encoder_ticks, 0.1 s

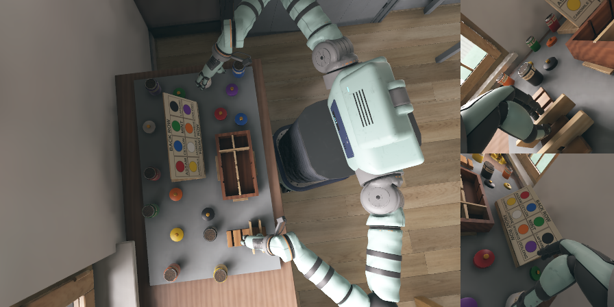R joints 43 92 -10 123 107 -81 51, 496 -302 168, 0 0 -100, 94 34 0, 81, tips 13 -10 103, 18 89 104, 3 90 105. L joints 70 90 -62 128 73 -64 78, 511 272 55, 0 0 -100, -99 15 0, 17, tips 13 -24 104, 17 -54 106, 4 -54 106. Torso joints 140. Base. Camera 541 98 1105, -4 -14 -99, -96 27 0
2534,3093,1935,3449,3264,1131,2627,81,13,-10,103,18,89,104,3,90,105,2846,3077,1341,3500,2880,1315,2938,17,13,-24,104,17,-54,106,4,-54,106,140,0,0,2048

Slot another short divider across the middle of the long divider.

2534,3093,1934,3449,3263,1131,2627,81,13,-10,103,18,89,104,3,90,105,2846,3077,1341,3500,2881,1315,2937,9,13,-28,104,17,-48,106,4,-48,106,140,0,0,2048
